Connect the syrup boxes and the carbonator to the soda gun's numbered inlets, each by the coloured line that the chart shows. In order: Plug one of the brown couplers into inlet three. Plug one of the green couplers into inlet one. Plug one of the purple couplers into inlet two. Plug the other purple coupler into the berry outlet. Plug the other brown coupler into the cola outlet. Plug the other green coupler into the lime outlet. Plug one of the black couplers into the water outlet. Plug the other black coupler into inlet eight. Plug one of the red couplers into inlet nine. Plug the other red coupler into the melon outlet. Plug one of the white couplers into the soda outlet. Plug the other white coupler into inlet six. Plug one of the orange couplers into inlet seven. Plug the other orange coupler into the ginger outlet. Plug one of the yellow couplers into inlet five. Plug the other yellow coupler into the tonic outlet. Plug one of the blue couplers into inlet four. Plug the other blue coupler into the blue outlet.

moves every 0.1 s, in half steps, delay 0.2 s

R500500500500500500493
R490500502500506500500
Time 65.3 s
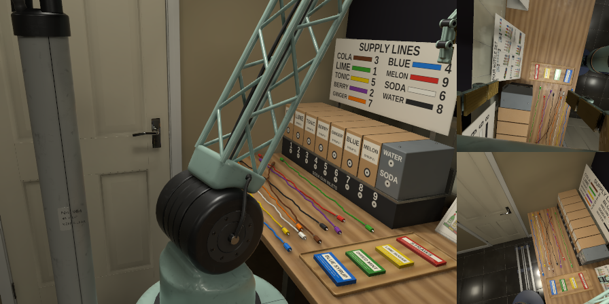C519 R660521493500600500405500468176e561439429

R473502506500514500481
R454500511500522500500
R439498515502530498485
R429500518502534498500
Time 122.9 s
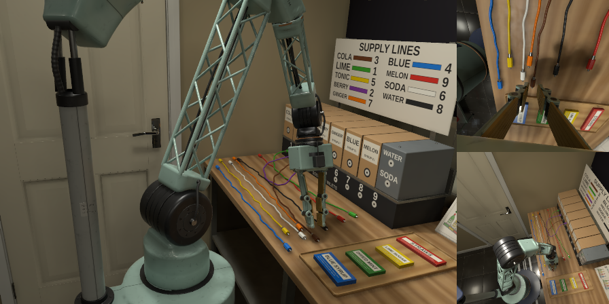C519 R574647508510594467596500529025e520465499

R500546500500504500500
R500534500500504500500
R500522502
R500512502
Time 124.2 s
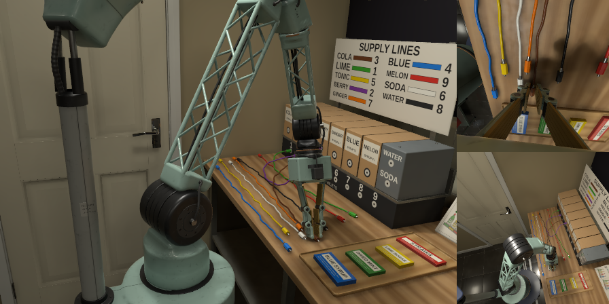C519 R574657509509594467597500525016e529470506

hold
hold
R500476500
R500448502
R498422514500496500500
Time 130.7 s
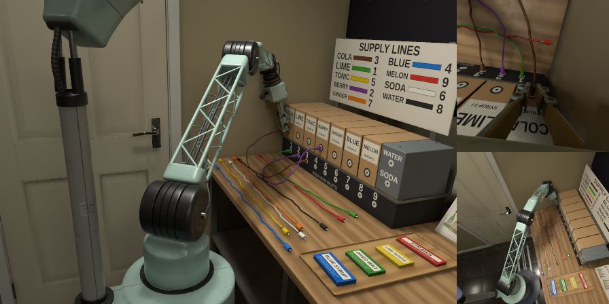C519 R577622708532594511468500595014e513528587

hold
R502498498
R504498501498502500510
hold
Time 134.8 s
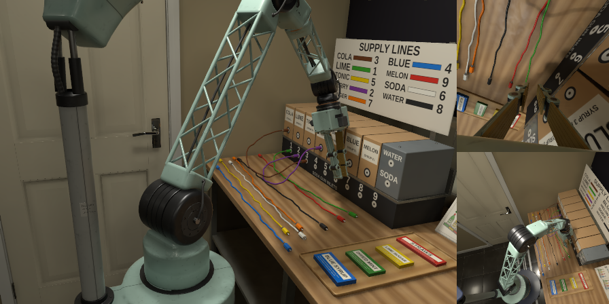C519 R611630567521594474579499562025e529477522

R524558433498516500500
R516550458
R507534481
R503522494498500498500
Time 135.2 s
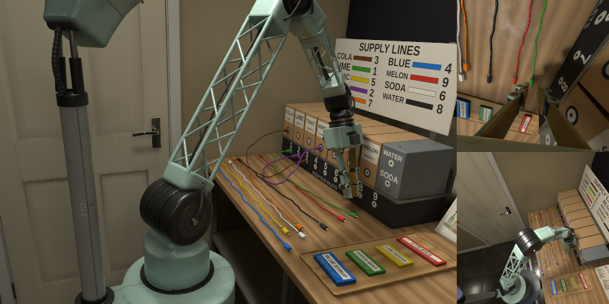C519 R616641552517594472586500551025e538480518

R503514496
R500506498
hold
hold
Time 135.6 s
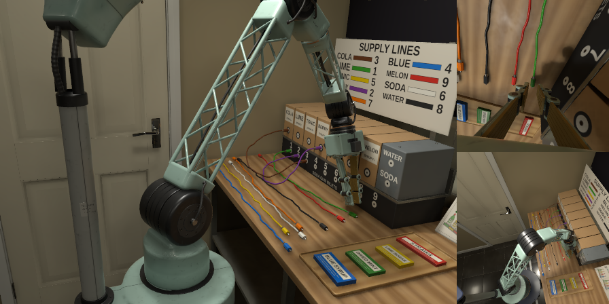C519 R617647549517594471587500550025e541482519

hold
hold
R500522500
R500542500500498500500
R500548500
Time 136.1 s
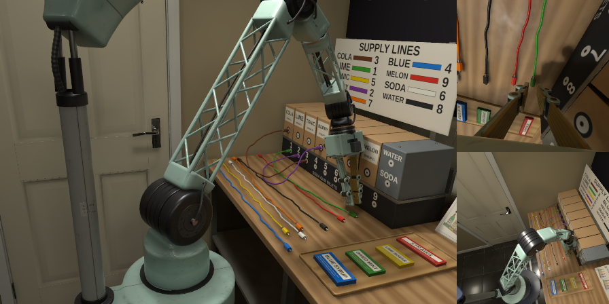C519 R617647549518594471587499550025e541482520

R496536499500498500500
R498522500
R500510500
hold
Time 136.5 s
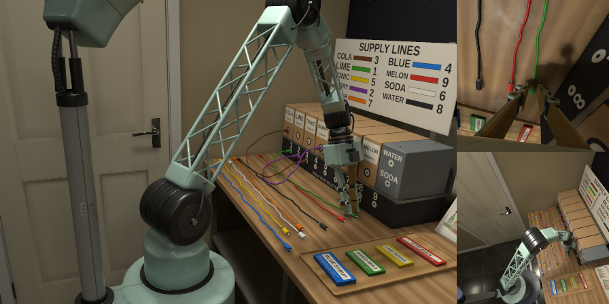C519 R617657549518594470586500551025e545486523

hold
R500502500
R500502500500500500475
hold
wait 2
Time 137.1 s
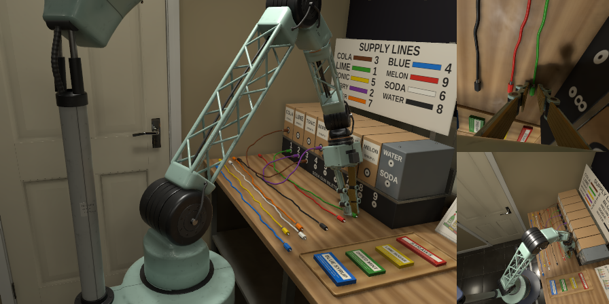C519 R617657549518594471586500551025e545487524

hold
hold
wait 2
R500476500
R498448502
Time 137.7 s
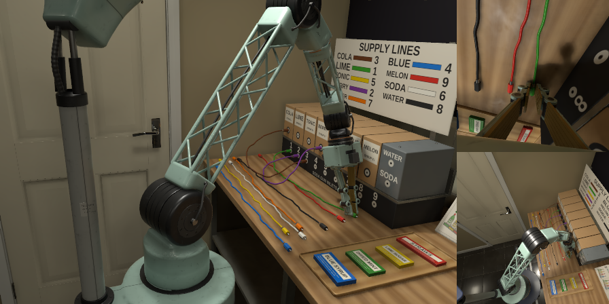C519 R617657549518594471586500551015e546487524

R481422503500498500500
R463416506500494500500
R436424511498492502500
R417438516498490502500
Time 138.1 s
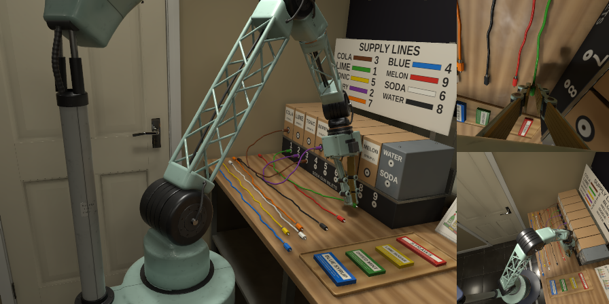C519 R614645549519594472585499553015e540481519

R408448518498488502500
R405448516497488504500
R405450516497488506500
R404450518499488506500
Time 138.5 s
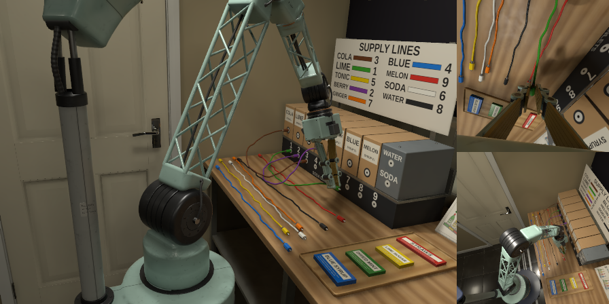C519 R596631553523594473580497560015e522471513

R404452522499488504500
R405454524499488504500
R406454532499486506500
R409456539499482506500
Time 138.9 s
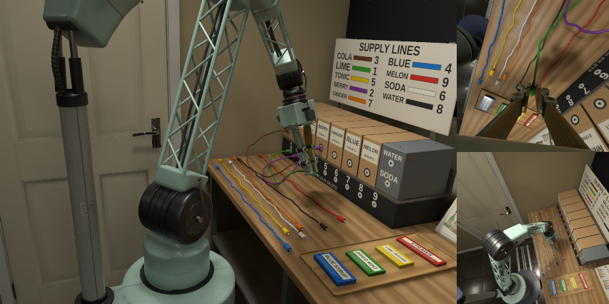C519 R575620557526593476573498569015e505463506

R412462549499480506500
R416466558499478506500
R422470571499476506500
R428476578499474504500
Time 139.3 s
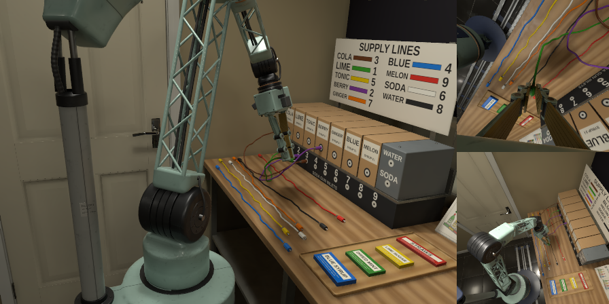C519 R555610567529593479562498579014e492459501

R436486587499472504500
R443490595501470504500
R453496600501470504500
R460500603504470503500
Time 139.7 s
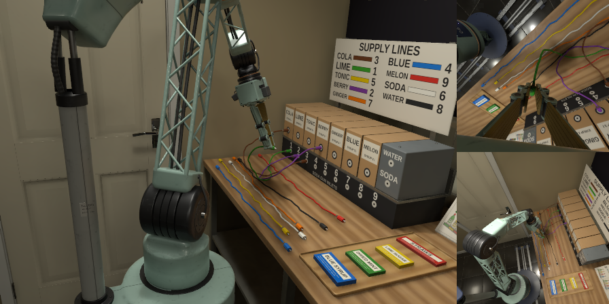C519 R540605584532593484544500590014e485459504

R471506609504468503500
R482506608504468503500
R493510610504470503500
R503512612504470501500
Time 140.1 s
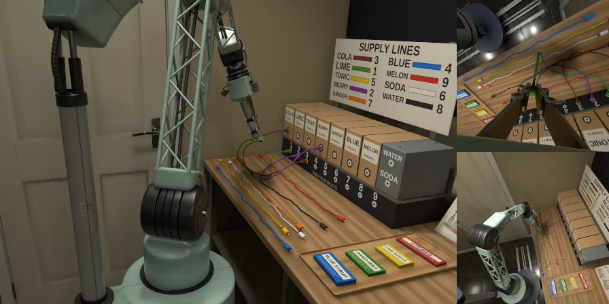C519 R532605607534594490523502597014e482462515

R517514612504470499500
R530516608506472499500
R543520602506474499500
R552522597506476499500
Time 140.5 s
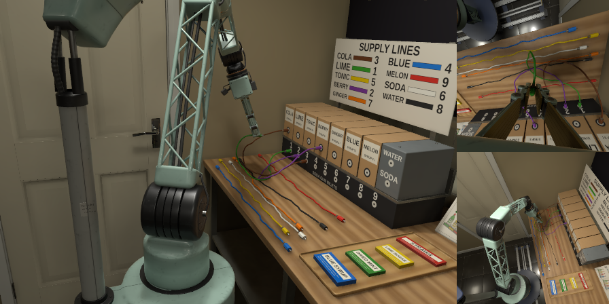C519 R533607631534594497502503600014e484469530

R561522592506480499500
R567522589506482499500
R572526586506482499500
R572526584505482497500
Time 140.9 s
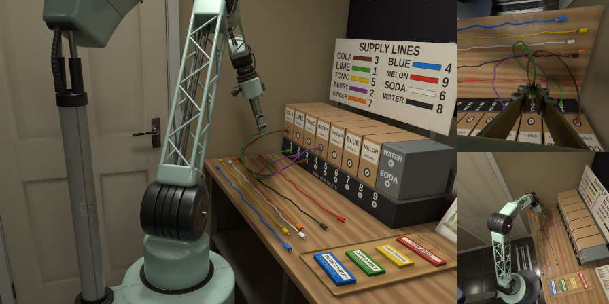C519 R545611651533594503486502599014e490478544

R575524582505484495500
R577526580507484497500
R582528571507486497500
R580530559507490497500
